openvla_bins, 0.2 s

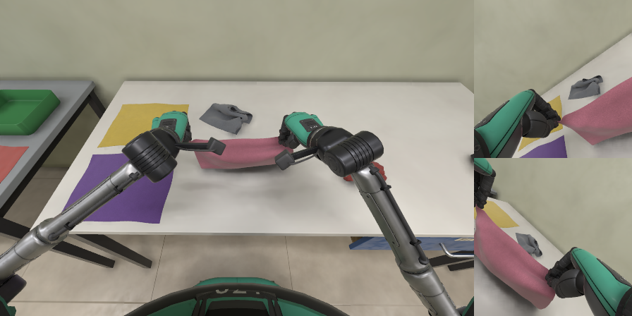R 125 -44 520, -9 29 95, -23 -94 27, 0, tips 15 45 123, 22 49 125, 3 51 126, -13 47 121, -27 49 110. L -134 -50 521, -3 27 96, 9 96 -27, 0, tips 14 -46 123, 22 -51 126, 5 -46 124, -12 -47 122, -27 -49 109. Base. Head 0 49. Camera 1358, 0 -61 -80

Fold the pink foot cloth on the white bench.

128 128 128 128 128 128 0 128 128 128 128 128 128 128 128 128 128 128 128 128 128 128 128 128 128 128 128 128 0 128 128 128 128 128 128 128 128 128 128 128 128 128 128 128 95 128 129 128 128
